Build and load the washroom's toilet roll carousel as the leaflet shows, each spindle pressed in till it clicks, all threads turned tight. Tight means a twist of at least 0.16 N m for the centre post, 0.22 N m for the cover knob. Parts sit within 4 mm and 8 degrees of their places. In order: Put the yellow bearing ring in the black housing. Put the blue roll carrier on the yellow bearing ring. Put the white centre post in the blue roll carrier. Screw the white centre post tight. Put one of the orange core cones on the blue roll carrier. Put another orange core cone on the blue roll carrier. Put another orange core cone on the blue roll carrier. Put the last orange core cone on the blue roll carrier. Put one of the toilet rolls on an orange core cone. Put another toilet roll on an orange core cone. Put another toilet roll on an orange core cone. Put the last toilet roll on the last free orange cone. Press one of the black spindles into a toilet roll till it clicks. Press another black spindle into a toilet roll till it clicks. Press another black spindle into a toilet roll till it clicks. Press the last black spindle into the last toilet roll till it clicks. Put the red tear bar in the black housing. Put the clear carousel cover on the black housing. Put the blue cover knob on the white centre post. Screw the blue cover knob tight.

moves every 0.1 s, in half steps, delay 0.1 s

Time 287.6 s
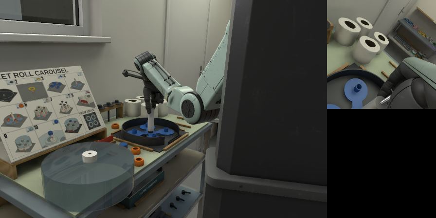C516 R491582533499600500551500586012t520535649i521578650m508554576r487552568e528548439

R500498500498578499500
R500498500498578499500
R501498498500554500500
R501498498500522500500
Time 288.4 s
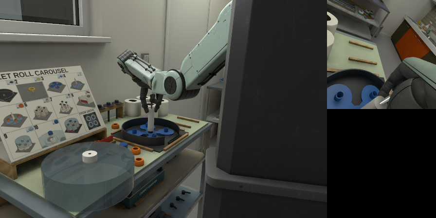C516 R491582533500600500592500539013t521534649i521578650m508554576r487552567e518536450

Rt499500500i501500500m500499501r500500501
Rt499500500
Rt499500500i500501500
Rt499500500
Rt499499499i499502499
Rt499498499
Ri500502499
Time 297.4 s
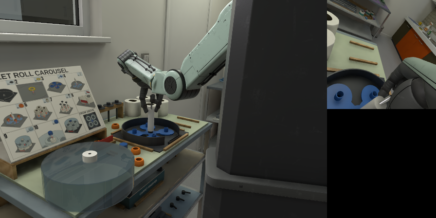C516 R491582533500600500588500547018t520530649i520581650m508553580r487550572e519538448

R501502498502428501500m500499506r500499506
R502504501500422500500m500500504
R501502503500422500500m499501504
R500500500500424500500
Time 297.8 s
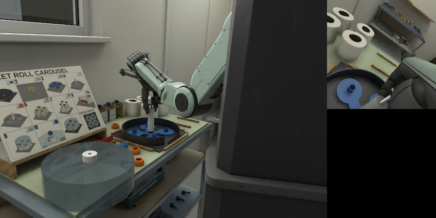C516 R491582533500600500549500587017t520530649i520582650m508552587r487549578e529550438

R498500499500426500500
R500500500502426501500m500501502
R500500500501428503500m500501501
R500500500500432500500
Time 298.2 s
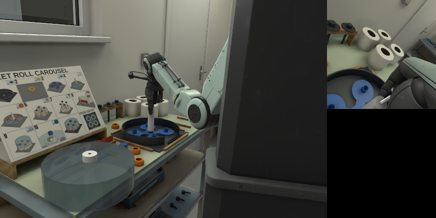C516 R491582532500600500493500600018t520530649i520582650m508553590r487549578e539555433

R502500501500432500500
R500502500500432500500m500500499
R500500500500432500500
R500500500499432502500m500500499
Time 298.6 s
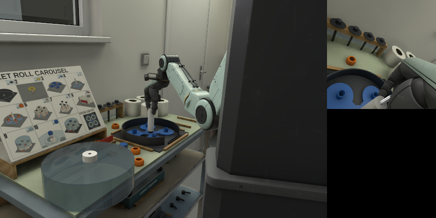C516 R491582533500600501444500583018t520530649i520582650m508553589r487549578e544555436

R500500500499432502500m500500499
R500500500500430500500
R498500499498428499500m501500499
R498500499498426499500
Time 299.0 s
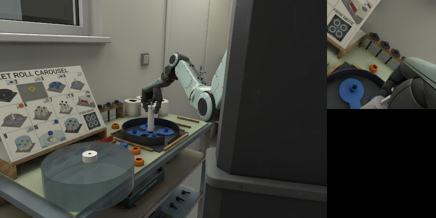C516 R491582533500600500409500542018t520530649i520581650m508553588r487549578e546550446

R500500500500422500500
R500498500500422500500m500499499
R501498498500428500500
R501500498500432500500
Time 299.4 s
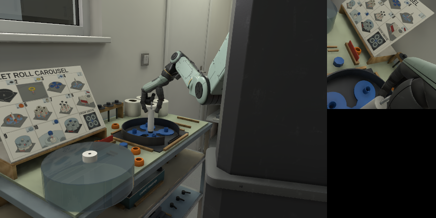C516 R491582533500600501401500484018t520530649i520581650m509552587r487549578e544538460

R500498500500436500500m499500500
R501498498500444500500
R501498498500452500500
R500500500500456500500
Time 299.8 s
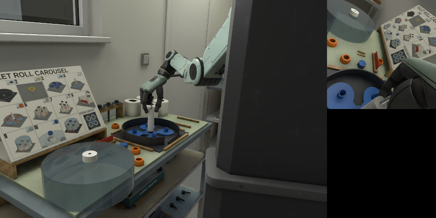C516 R491582533499600500418500443017t520530649i520581650m508552587r487549578e539524472

R500500500501458498500
R501498498501470498500
R501498498500486500500
Rm500500501
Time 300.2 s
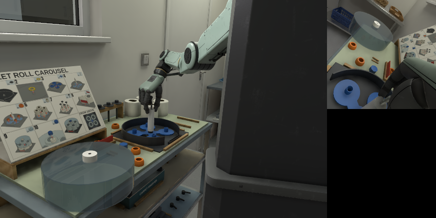C516 R491582532500600500433500426018t520530649i520581650m508552587r487549578e535514478

hold
Rt500501500m500500502r500500502
R500500500501502498500t500505500i500496500
Rt500506500i501495500r500500501
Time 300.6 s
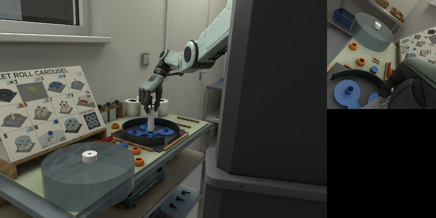C516 R491582533500600500432500426016t520532649i520581650m508552589r487549580e535514478

R500502500500514500500t500502500i501495500
R502502501500532500500t500502499i500498499
R503500499500542500500t501509498i501492498m500500498r500500498
R501500498501544503500t502516496i502486496m500500496r500500496
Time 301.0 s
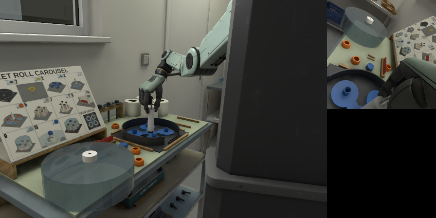C516 R491582533501600500419501442013t519533649i521578650m508552589r487549579e538523473

R500500500501546503500t502519495i502482495
R500500500500556500500m500500496r500500496
R500500500500564500500m500500496r500500497
R500500500502568501500r500500497
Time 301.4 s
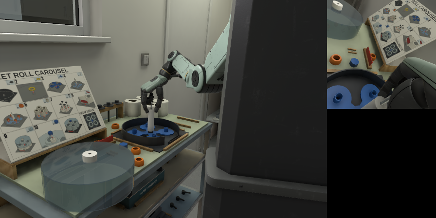C516 R491582533501600500402501480012t519534649i521577650m508553585r487549574e543537462

R500500500502572501500t503519495m500500496r500501497
R501500498502576501500
R501500498502576501500m500500496r500501497
R501500498502574501500
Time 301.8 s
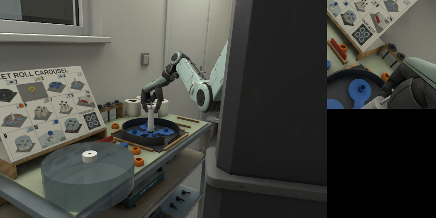C516 R491582533500600500407500537012t520535649i520578650m508553581r487550571e546549448

R500500500502572501500t502518495m500500497r500501497
R500500500501572498500m500500497
R500500500501570498500
R500500500502568501500m500501498r500501499
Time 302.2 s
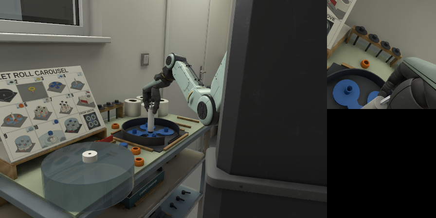C516 R491582533500600500440500580012t520535649i520578650m508553577r487551568e544554437

R500500500500568500500
R500500500501568498500
R500500500501566498500
R500500500500568500500
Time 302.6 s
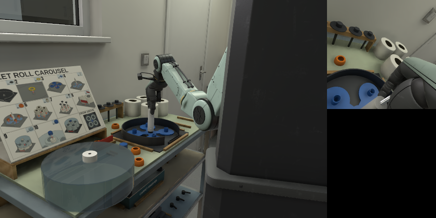C516 R491583533500600500488500599012t520535649i520578650m508554576r487552567e540555433

R500500500500572500500
R501500498501572498500
R500500500501574498500
R500498500498578499500
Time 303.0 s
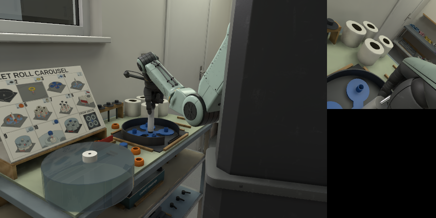C516 R491583533500600501543500590012t520535649i520578650m508554576r487552567e531551437

R500498500498578499500
R500500500500578500500
R501498498500578500500
R501498498498556499500
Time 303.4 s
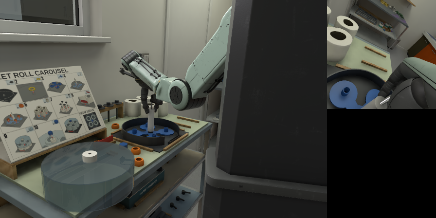C516 R491583533500600501587500549012t520535649i520578650m508554576r487552567e520539447

R500498500499524497500
hold
Rt501512497i502488497
Rt501507498i501493498
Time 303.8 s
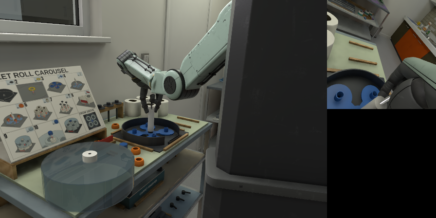C516 R491583533501600500592499539012t520535649i521578650m508554576r487552567e517536450

Rt500504499i500496499
Rt500501500i500499500
Rt500501500i500500499
Rt500499500i500501500
hold
Rt500499500i500501500
Rt500498500i500502500
R500500500499500502500
Rm500499502r500499502
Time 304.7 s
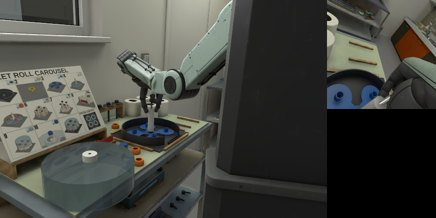C516 R491582533501600500592499540017t520531649i520581650m508554576r487552567e518536450

Rm500499506r500498506
Rm500500507r500497508
R501500498m500500504r500498508
R501502498500480500500m500498506r500499506
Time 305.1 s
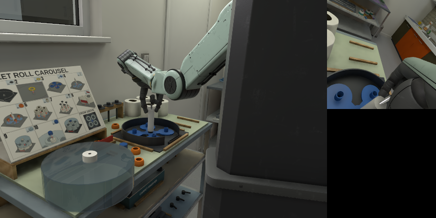C516 R491582533500600500592500540018t520531649i520582650m508553582r487549574e518536450

R500502500500448500500m500498506r500500503
R500500500502428501500
R503500499502424501500m500501504
R502500501500422500500m500502503
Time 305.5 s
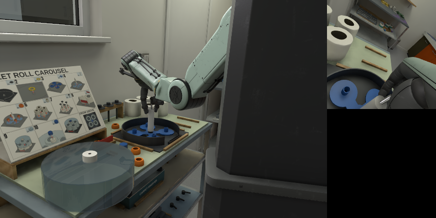C516 R491582532500600500568500573017t520531649i520582650m508551587r487548579e526547440

R501500503500422500500m500502503
R500502500502426501500m500501501
R500500500502428501500
R500500500500428500500m500500499
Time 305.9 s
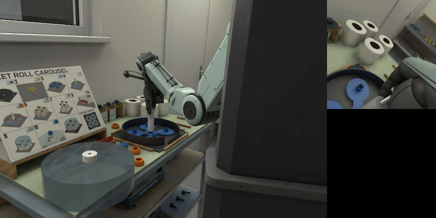C516 R491583533500600500516500599018t520531649i520582650m508553590r487548579e537554434

R500500500499430502500
R500500500499432502500m500500498
R500500500500432500500
R500500500500432500500m499499499
